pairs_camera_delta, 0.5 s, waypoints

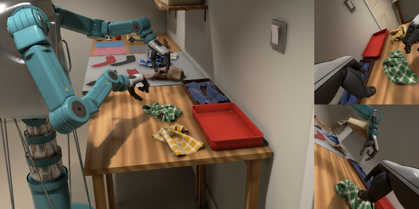R -57 -43 1471, 39 63 67, 56 -74 37, 17, tips 15 24 124, 15 69 125, 6 44 74. L 19 -158 1600, 3 93 36, -88 -15 46, 21, tips 15 -22 124, 15 -72 125, 6 -44 74. Base. Camera 603, -3 -93 -37

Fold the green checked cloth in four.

R: position x=-16 y=+38 z=+62 rotation rx=+9.2 ry=+5.0 rz=-7.7 thumb thumb_x=+0 thumb_y=+0 thumb_z=+0 index index_x=+0 index_y=+0 index_z=+0 middle middle_x=+0 middle_y=+0 middle_z=+0 | L: position x=+0 y=+0 z=+0 grip=-1 thumb thumb_x=+0 thumb_y=+0 thumb_z=+0 index index_x=+0 index_y=+0 index_z=+0 middle middle_x=+0 middle_y=+0 middle_z=+0 | base forward=+0 left=+0 turn_left=+0.0
